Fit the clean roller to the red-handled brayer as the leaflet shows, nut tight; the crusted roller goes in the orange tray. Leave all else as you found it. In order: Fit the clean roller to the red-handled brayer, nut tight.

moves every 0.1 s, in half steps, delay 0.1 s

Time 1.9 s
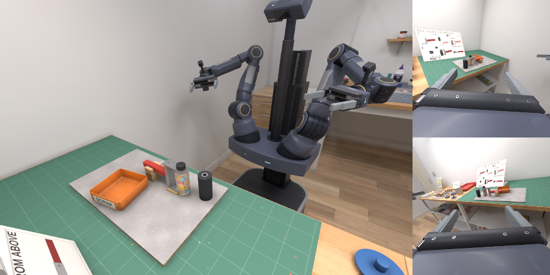C527 R496547477493513401402515509110e573518554 L590543394402507481481499598110e657518479

hold
R500496500 L500496500
R500486500e500486500 L500486500e500486500
R500472500e500470500 L500472500e500470500
R500460500e500460500 L500458498e500460500
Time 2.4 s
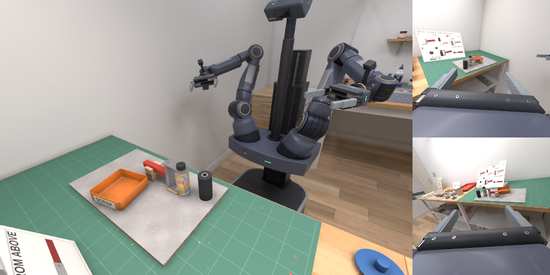C527 R497544477493513401402515509110e573515554 L590540394402507481481499598110e657515480

R500450500e502458500 L500448498e500458502
R500446500e502458500 L500448500e500458502
R500452500e500458500 L500454500e500458502
R500460498e500460500 L500460500e500458500
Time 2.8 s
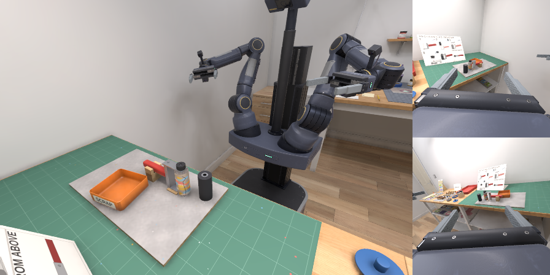C527 R497533477493513401402515509110e574506554 L590529394402507481481499598110e657506480

R500460498e500460500 L500460500e500460500
R500458500e500458500 L500458500e500458500
R500458500e500458500 L500458500e500458500
R500462500e498458500 L498462500e500458500
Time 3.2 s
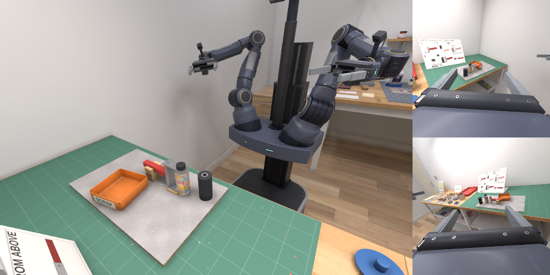C527 R497524477493513401402515509110e574497554 L590520394402507481481499598110e657497480

R500460500e498458500 L498460500e500458500
R500456500e500456500 L500456500e500456500
R500462500e498456500 L500462498e500456498
R500474498e496460499 L500474498e501460496
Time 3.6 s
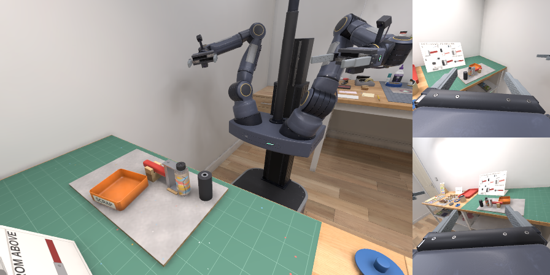C527 R497516477493513401402515509110e574487554 L590511394402507481481499598110e657488480

R498488498e496476499 L500488500e502478498
R498496500 L500496500
hold
hold
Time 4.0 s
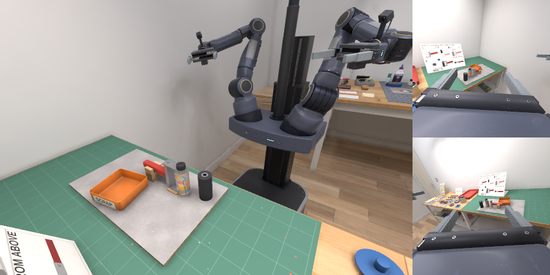C527 R496514477493513401402515509110e573484554 L590510394402507481481499598110e658485479

hold
B502500501
B510500505
B523499511
B536499518
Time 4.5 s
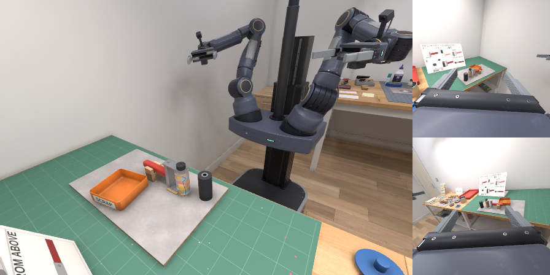C527 R495514475494513401401514508110e569484550 L589509392402507480480499598110e655485477

B548499524
B557499528
B560499529
B561500530
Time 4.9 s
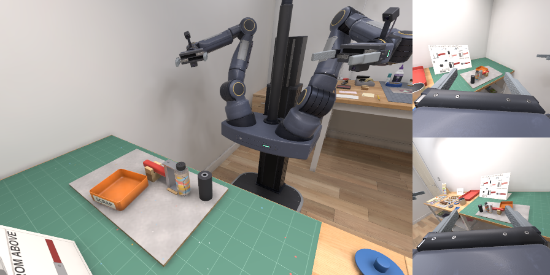C527 R482514450501513401401515501110e549484530 L582510375404507473473499596110e640485465

B560500530
B556499527
B549499524
B538499519
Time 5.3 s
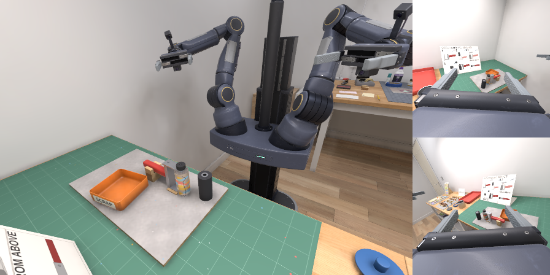C527 R469514422509513401401515493110e530484508 L575510356407507465464499593110e627485451

B524500512
B511500505
hold
hold
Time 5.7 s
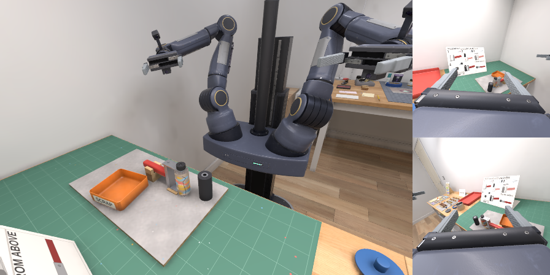C527 R466514412513513402402515489110e526484502 L574510349408507462462499592110e623485447

hold
hold
R503504493504496499460 L493508495501504496460
R506512487510490498460 L485518492504508489460
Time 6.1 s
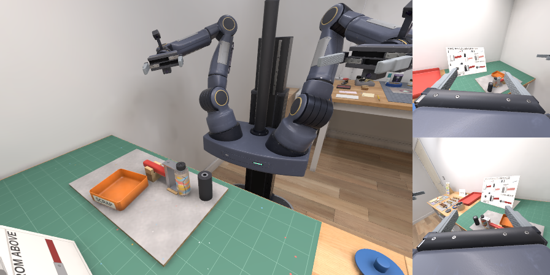C527 R466514412513513402402515489110e525484502 L574510349408507462462499592110e623485445

R510522474520482497460 L469534485507516479460
R515532465530476497500 L454548477509522468500
R518540459536472498500 L443560473510528462500
R519544456540468499460 L439566472510532460460
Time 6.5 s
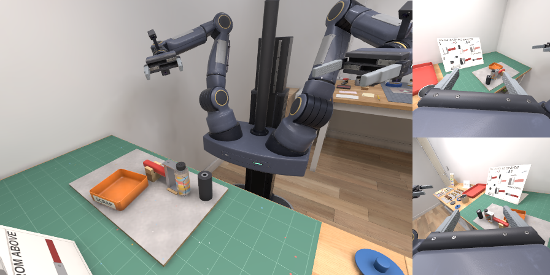C527 R468520406527529408404519478087e515480497 L566518345407526476475500597087e624480431

R519546454541468501470 L437570472507536458462
R517546455543468505500 L435572472505538459500
R517546455544470509500 L435570472502538461500
R517546453540472512500 L435568472498536466500
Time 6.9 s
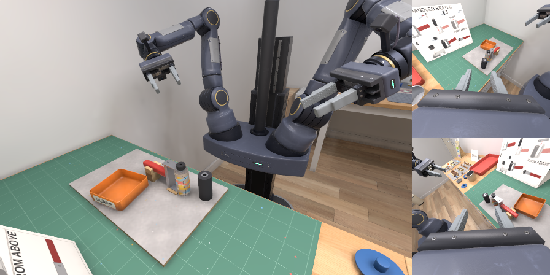C527 R472530396546556431411527463050e498477487 L552534339416555503502499600042e623477405

R516546451541472516500 L431568475495536468500
R514546449542474520500 L429568475493536471500
R513546445538476524500 L429566475492534475500
R512544439535476529500 L430562479492532479500
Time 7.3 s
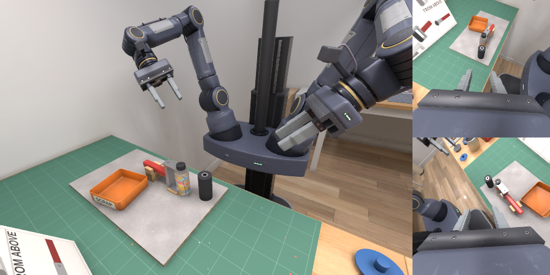C527 R475541385548579463416530454050e480478472 L536549333435573521529499596042e614480379

R513544433532478533500 L432558483491530483500
R515544429529480538500 L441550485492526489500
R520542422525482541500 L456536489493518493500
R521538419519486541500 L475520494495510495500
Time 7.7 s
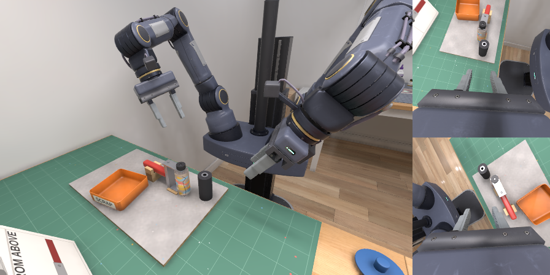C527 R478550370530595491418521447050e471483448 L522561329449581530549499587042e602486364

R522534423510488539500 L490508500
R521530430506490534500 L498502500
R514520451502494524500
R510512472498496514500
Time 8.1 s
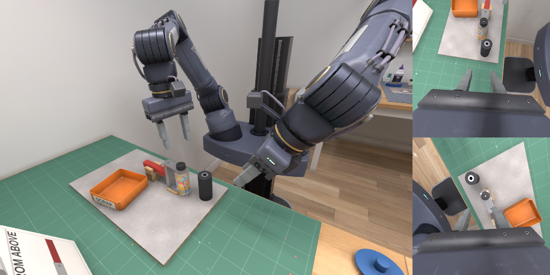C527 R482558353505600501419504441050e475487429 L520563328451582530551500586042e601487363

R504504489499498506500
hold
hold
R498498502498500500500
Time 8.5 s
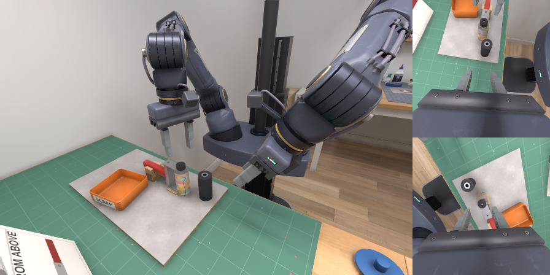C527 R483559350500600501420501440050e476487427 L520563328451582530551500586042e601487363

hold
hold
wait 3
R501498504 L501496504
hold
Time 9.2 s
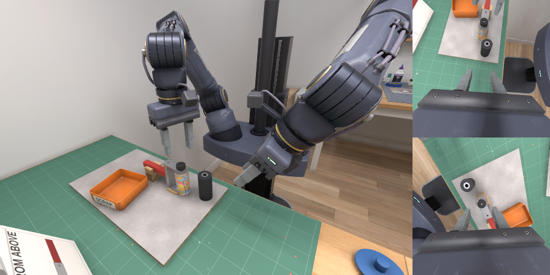C527 R483559350500600500420500440050e476487428 L520563328451582530551500586042e601487363

R501498504
hold
hold
R500508502500504500486
R500520502500508500500
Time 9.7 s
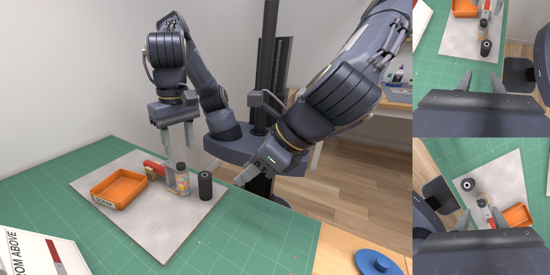C527 R483559351500600500420500440050e476487428 L520563329451582530551500586042e601487363

R500532500500512500500
R500536500500512500500
R500534500500508500500
R498528500
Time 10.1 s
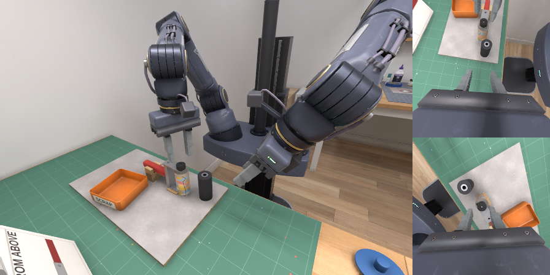C527 R483566350500600500415500447036e476488426 L520563329451582530551500586042e601487363

R500524500
R500518502
R500510502
hold
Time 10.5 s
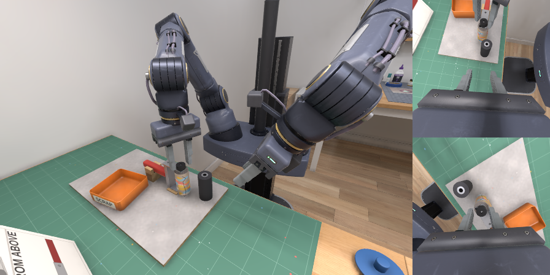C527 R483571350500600500415500448036e475489425 L520563329451582530551500586042e601487363

hold
R500498502500500500464
hold
hold
hold
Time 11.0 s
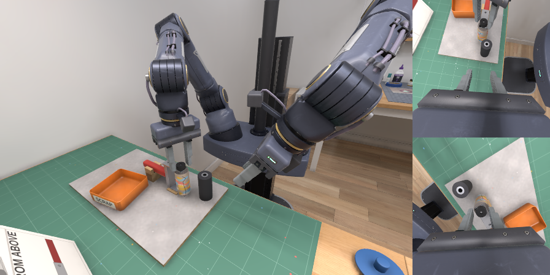C527 R483571350500600500415500448023e475489425 L520563329451582530551500586042e601487363

hold
hold
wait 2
R500498502500452500500
R500498502500402500500e474514500
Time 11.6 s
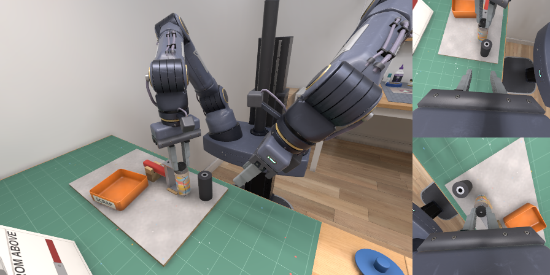C527 R483571350500600501429500429022e475489425 L520563329451582530551500586042e601487363

R500498502498384500500
R500498502500380500500
R500500502500382500500
R500498502500382498500e471520499
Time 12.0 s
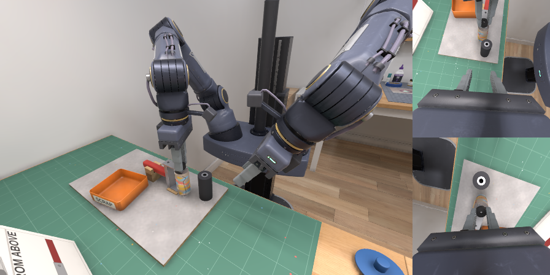C527 R483571350500600500500500400022e469492425 L520563329451582530551500586042e601487363

R500498502500382500500
R500498502500382500500
R500498502500382500500
R500498502500384500500e473522496
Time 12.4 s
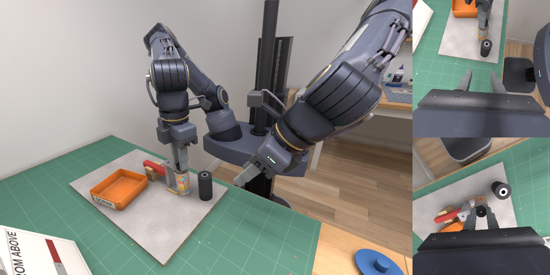C527 R483571350500600500577500437022e464496425 L520563329451582530551500586042e601487363

R500498502500384500500
R500498502500382498500
R500498502500380500500e475526494
R500498502500382500500
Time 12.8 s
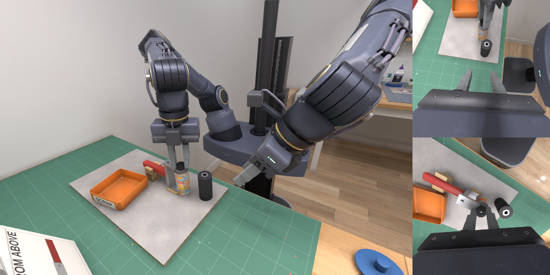C527 R483571350500600500598500520022e459501424 L520563329451582530551500586042e601487363

R500498502500384500500
R500498502500382500500
R502498502500382500500e478530491
R500498502500380500500
